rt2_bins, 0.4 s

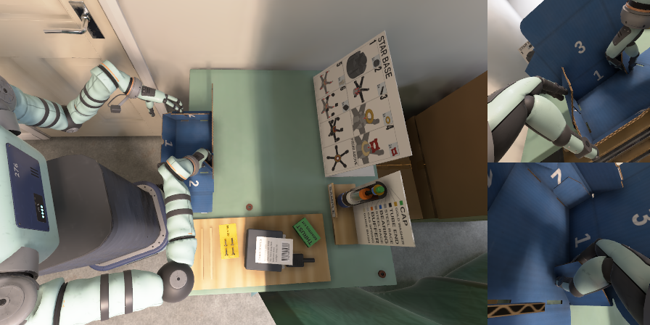R 503 22 15, 15 -14 -98, 76 65 2, 0, tips 15 32 104, 15 42 105, 4 41 103. L 432 209 103, 17 -24 -96, -94 24 -23, 81, tips 13 11 103, 18 -90 104, 3 -90 106. Base. Camera 493 -245 930, 15 24 -96, 94 -33 7

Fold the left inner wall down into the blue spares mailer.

0 128 128 128 128 128 128 255 128 128 128 128 128 128 128 128 128 126 117 112 138 80 132 0 128 128 128 128 128 128 128 128 128 128 128 128
